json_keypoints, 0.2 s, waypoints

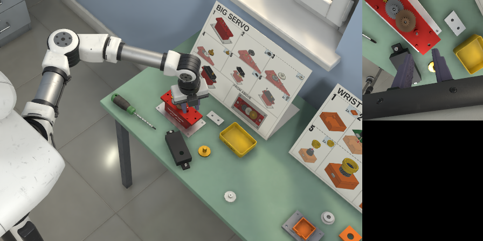R 773 -105 129, 10 -4 -99, 83 -55 10, 32. Camera 7 -647 1494, 43 33 -84, 66 -75 5
{"arm": {"points": [760.8, -100.6, 248.2, 751.2, -91.0, 126.2, 794.1, -119.8, 131.6]}}

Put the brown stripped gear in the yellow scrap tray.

{"arm": {"points": [778.6, -71.7, 246.7, 759.6, -65.7, 125.6, 809.5, -80.1, 128.2]}}
